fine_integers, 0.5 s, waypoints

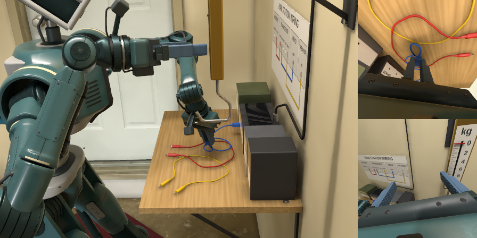R 417 -293 467, 93 37 -7, 37 -91 17, 110. L 436 112 60, 22 33 -92, -84 55 -1, 14. Base. Camera 468 -1054 655, -10 91 -40, 99 8 -6
41688,-29294,46695,-21179,-5911,-20384,11000,43616,11224,6000,-13209,24316,2611,1391,0,0,0

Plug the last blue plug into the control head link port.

41700,-29299,46685,-21175,-5911,-20382,11000,49437,3585,5590,-1419,27190,243,0,28,-27,-2
